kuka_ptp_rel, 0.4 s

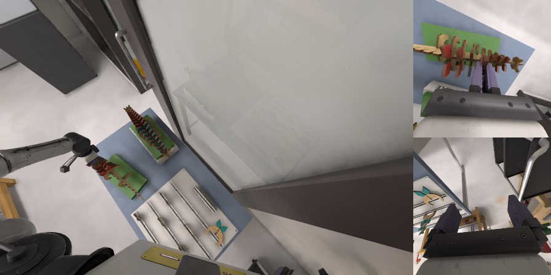R joints -66 21 19 133 -148 87 -139, -23 -370 244, -30 7 -95, -62 -77 14, 94. L joints 33 80 -86 84 79 -56 -12, 242 631 214, -29 11 -95, 36 93 0, 6. Torso joints 742. Camera 215 13 980, 36 9 -93, 24 -97 0

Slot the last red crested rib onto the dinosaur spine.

L: PTP_REL {A1 -1.30, A2 -3.23, A3 -0.19, A4 -4.15, A5 0.19, A6 1.67, A7 -0.75}
L: GRIP(6.8)
